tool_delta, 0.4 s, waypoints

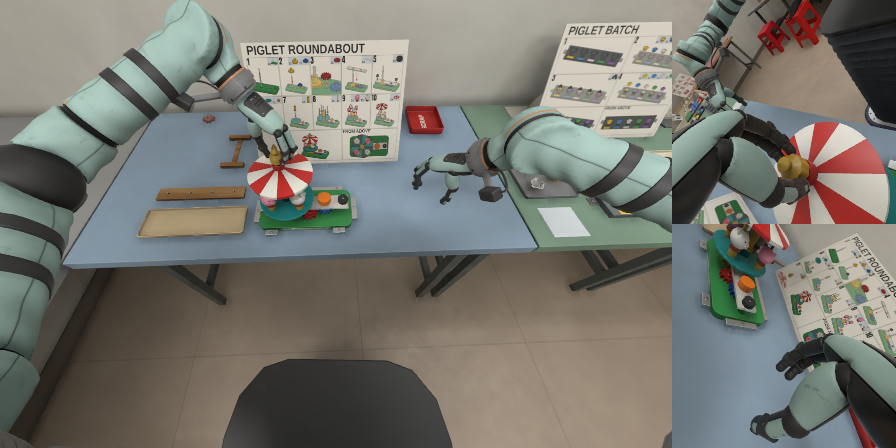R 203 396 340, 0 100 -1, -70 0 71, 51, tips 13 8 105, 20 71 105, 5 71 106. L -122 328 375, -1 100 0, -92 -1 39, 24, tips 13 -21 104, 20 -58 105, 5 -57 105. Base. Head 1 46. Camera 518, 0 84 54, 100 0 0

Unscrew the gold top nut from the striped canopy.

R500500500500500500499t499500500i500500500m500500500 L500499501500501453498t500498500i500503501m500502500 B500500500
